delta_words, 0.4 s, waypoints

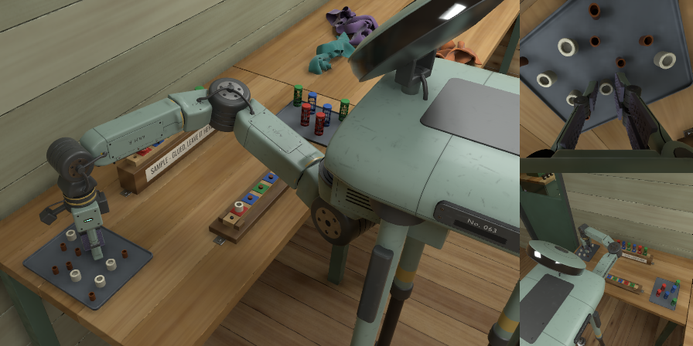R -356 852 777, 0 100 0, -45 0 89, 25. Base. Camera 882, 1 63 77, 100 -1 0

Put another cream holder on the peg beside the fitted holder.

R up 1 tipaway 0 close 12 B500500500
